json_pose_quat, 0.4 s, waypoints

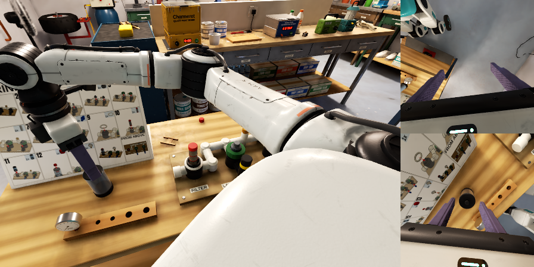R 532 -101 116, 0 0 -100, -100 7 0, 68. L 345 440 339, 0 0 -100, 0 100 0, 128. Base. Head -50 42. Camera 124 -64 489, 48 -57 -67, -77 -64 0
{"right": {"position": [0.532, -0.101, 0.116], "rotation": [0.001, 0.680, -0.733, -0.001], "gripper": 0.068}, "left": {"position": [0.345, 0.440, 0.339], "rotation": [0.000, 0.000, 1.000, 0.000], "gripper": 0.128}, "base": [0.000, 0.000, 0.000], "head": [-0.874, 0.731]}

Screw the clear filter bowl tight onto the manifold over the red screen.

{"right": {"position": [0.533, -0.102, 0.066], "rotation": [0.001, 0.680, -0.733, 0.000]}, "head": [-0.872, 0.732]}
